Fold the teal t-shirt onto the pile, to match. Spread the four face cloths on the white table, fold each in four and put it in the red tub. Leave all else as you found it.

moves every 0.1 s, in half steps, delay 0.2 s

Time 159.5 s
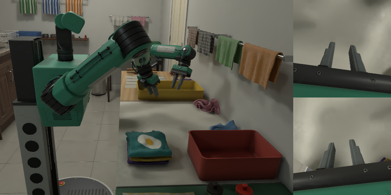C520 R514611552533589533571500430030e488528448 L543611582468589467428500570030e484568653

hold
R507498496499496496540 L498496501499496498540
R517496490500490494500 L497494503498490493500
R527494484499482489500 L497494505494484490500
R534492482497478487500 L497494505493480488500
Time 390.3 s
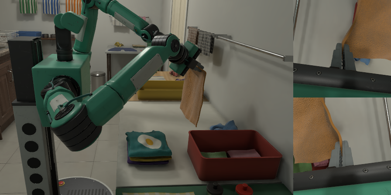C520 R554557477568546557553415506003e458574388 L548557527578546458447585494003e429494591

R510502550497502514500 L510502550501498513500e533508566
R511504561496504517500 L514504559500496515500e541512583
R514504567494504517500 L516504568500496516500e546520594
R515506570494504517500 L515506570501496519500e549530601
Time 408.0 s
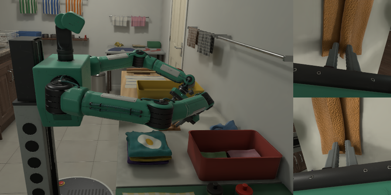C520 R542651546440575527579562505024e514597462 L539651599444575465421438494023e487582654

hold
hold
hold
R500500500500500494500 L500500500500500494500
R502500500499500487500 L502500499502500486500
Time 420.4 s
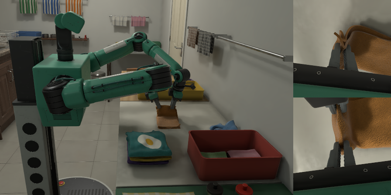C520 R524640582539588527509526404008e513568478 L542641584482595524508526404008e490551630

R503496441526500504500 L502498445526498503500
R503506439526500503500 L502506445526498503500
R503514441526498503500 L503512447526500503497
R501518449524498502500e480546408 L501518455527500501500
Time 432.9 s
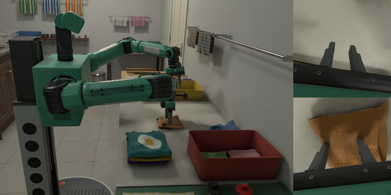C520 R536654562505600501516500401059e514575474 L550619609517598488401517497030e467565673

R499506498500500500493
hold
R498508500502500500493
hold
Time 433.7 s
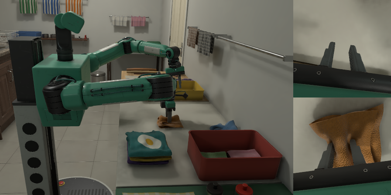C520 R536654562505600500516499401033e514575475 L550619609517598488402517497030e467565673

R497508497500500500493
hold
R497508497500500500493
hold
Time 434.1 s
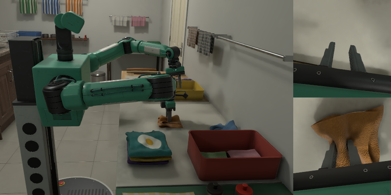C520 R536654562506600501516500401023e514575475 L550619609517598488401517497030e467565673

R497508497501500502493
hold
hold
hold
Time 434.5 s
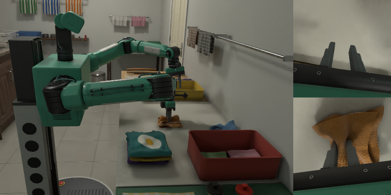C520 R536654562505600501516500401018e514575474 L550619609517598488402517497030e467565673

R497506497500502500493
R497508497500502500504
R496508499500500500504
hold
hold
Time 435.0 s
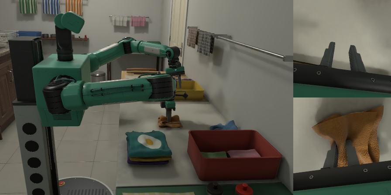C520 R536653562506600501516500401017e514575474 L550619609517598488402517497030e467565673

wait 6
R499490496 L499498498500504500504
R500468494 L499498496502508499500
R503444488 L502498492505512497500
R504426484 L503498488505516497500e511496488
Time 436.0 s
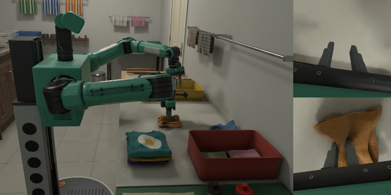C520 R536651562505600501516500401016e514573474 L550620609517598488402517500034e467565673

R508418477500500502500 L505498489505518497500e512494486
R511420472 L505498487507518496500
R514428469 L508500485507518496500
R516438463498500500500 L510500484507520496500
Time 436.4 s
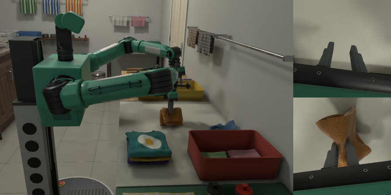C520 R538635558504600501516500401016e512566469 L552620607518598490403519513034e469563671

R520444454496502499500 L512500485507522496500
R522450448494502499500 L513500483508524494500
R528452437494502499500 L514500479508526494500
R533456428494502499500 L516498477506526493500
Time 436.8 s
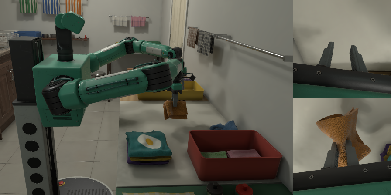C520 R543623549505600499515498401016e510560462 L554620604520598492407521530034e472563668

R537460421495502497500 L519498474506526493500
R536464416495502497500e484484457 L519500474508524494500
R536472414492502498500 L519502474508524494500
R536476416492502498500 L519502474507524496500
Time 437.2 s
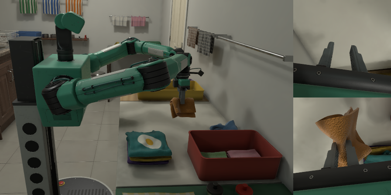C520 R551614533506600495514494401016e506556452 L559620599523597493415523548034e475564664

R533486418492502498500 L520502472507526496500
R531492419494502499500 L518502470508526494500
R529498419494502499500 L516502469508524494500
R530498415492502498500 L516502469510524494500
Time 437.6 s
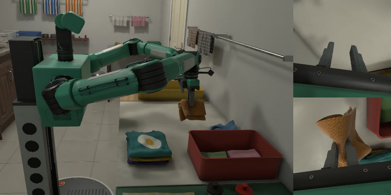C520 R558611515507599490513490401016e503556443 L563621593525597494427523564034e480564659

R530500413490502499504 L519504468509524496500
R529500412492502500500e488502472 L518506463509524496500
R529502410492502500500 L518506461509524496500
R526500414492502498500 L516508461510526494500
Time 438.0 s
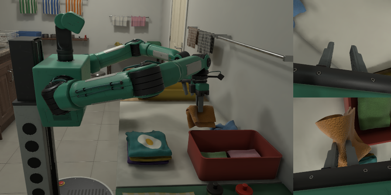C520 R565612497507599485512485402016e500557435 L567622586527596495440520578034e484565652

R523502417492502498500 L516508461510526494500
R522500421490500499500 L517508459509524496500
R520502431490500499500 L517508459509524496500
R516504436492502500500 L515510458510526494500e522504456
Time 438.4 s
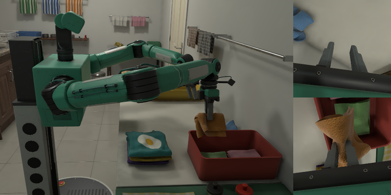C520 R571612479507598480511479403016e497559428 L572624577529596497457516589034e489566644

R510512443492502498500 L515512456510528494500e520504455
R509518447490500498500 L514514454509528496500
R508532452490500499500 L512516453511528497500
R509542457490500499500 L512518453511530497500
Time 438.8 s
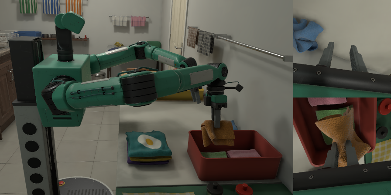C520 R574615466507596475511474404016e495560424 L575627567531595498476510597034e493566635

R506546462490500498500 L512518453509528496500
R504544470492500498500e503514497 L511516457509524496500
R502538478492500498500 L507514465507520496500
R500526485 L504510476505514497500
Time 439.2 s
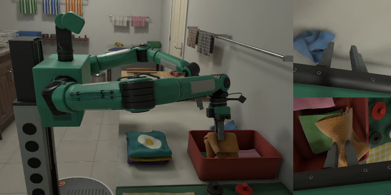C520 R576625457507595469510468406016e495564422 L578632557533594499496503600034e497569626

R498514493 L501506490502508499500
R498502500498500500500
hold
L498496501
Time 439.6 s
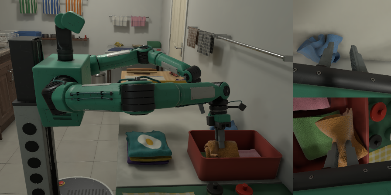C520 R576629455508594467510466406016e495565421 L579634554534594499504500600034e498570623

hold
hold
R497496503 L497498503
hold
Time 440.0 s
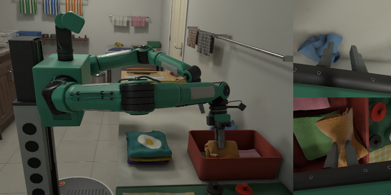C520 R576629455508594467510466407016e495565421 L579633554534594499503500600034e498570623

L499498504
hold
hold
hold
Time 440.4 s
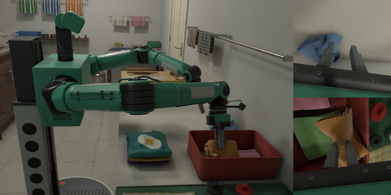C520 R576629455508594467510466407016e495565421 L580633554534594499503500600034e498570623

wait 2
R497504503
R497510505500500500500
R498518508500500498500
R498522508502500499500
R497526512506500500500
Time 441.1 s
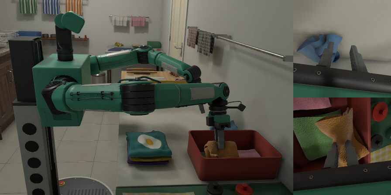C520 R576631456508594467510466406016e495566421 L580633554534594499503500600034e498570623

R496526516510500501500
R495526519514500502500
R495524521518500501500
R497520522520500501500
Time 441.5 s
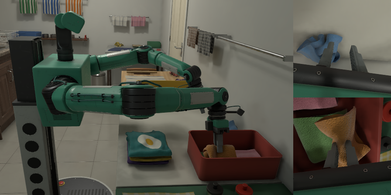C520 R575637458508596473510472405016e496570420 L580633554534594499503500600034e498570623

R497516522524500502500
R495514519526500503500
R496512516524500502500
R497506512518500501504
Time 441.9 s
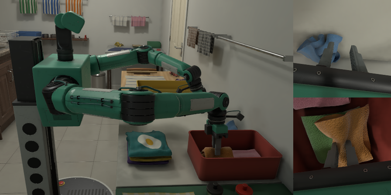C520 R575642463507599488511487401016e494574417 L580633554534594499503500600034e498570623

R498504510514500502500
hold
hold
R497496503
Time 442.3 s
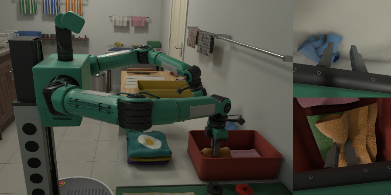C520 R575644465505600500511500401015e494577415 L579633554534594499503500600034e498570623

hold
hold
hold
R497498512514500502540
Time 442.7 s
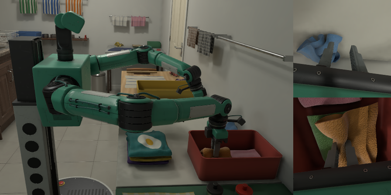C520 R575644465505600500511500401015e494577415 L580633554534594499503500600034e498570623

R497498522524500502540
R496498524528500503540
R496496526526500503530
R495490519518500503500
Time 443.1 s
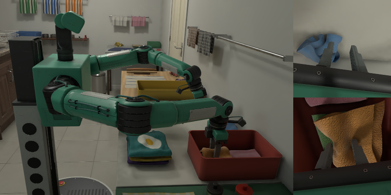C520 R575644468504599514511513401058e493579414 L579633554534594499503500600034e498570623

R495486511
R496488507
hold
hold
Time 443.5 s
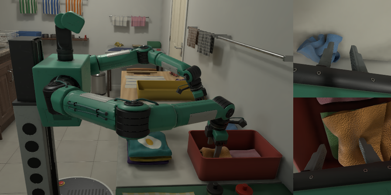C520 R574642471503598522511521403070e492580413 L580633554534594499503500600034e498570623

hold
R500484500496500499500e506486510
R500470498490500498500
R503456495484500496500
R504448491482500497500
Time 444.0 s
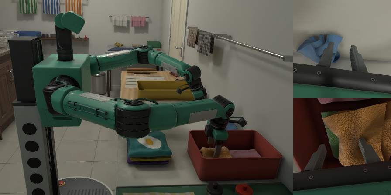C520 R574640471503598520511520402070e492577414 L580633554534594499503500600034e498570623

R511444490482502497500
R513448491482502497500
R515456491484500498500
R512466495488500499500
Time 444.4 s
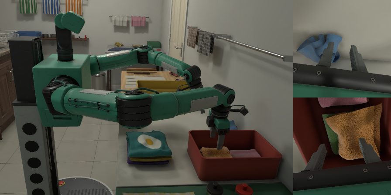C520 R577630469505600508510507401070e494571417 L579633554534594499503500600034e498570623

R505482497
hold
hold
hold
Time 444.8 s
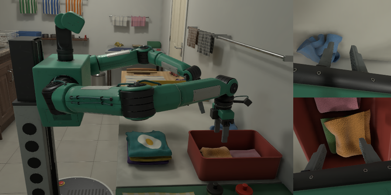C520 R579625467506600501510500401070e495569420 L580633554534594499503500600034e498570623

R493504502500498500493
R487514503
R483526502500500500493
R481536503
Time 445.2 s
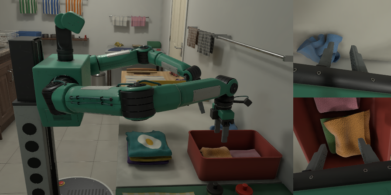C520 R578625467506600501511500401063e495569419 L580633554534594499503500600034e498570623

R483542502500500502493
R485544502
R489542501500498500497
R490540499
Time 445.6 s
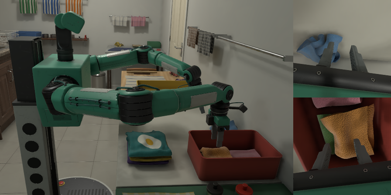C520 R575634467505600501511500401049e494573417 L579633554534594499503500600034e498570623

R494532500
R496522501
R497510503
R498500501
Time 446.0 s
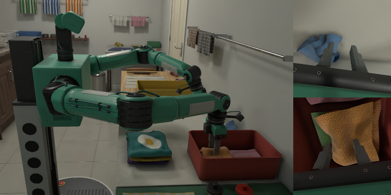C520 R574642467505600501512500401046e494576416 L579633554534594499503500600034e498570623

hold
hold
R497500503498502500493
R497504503e508496510
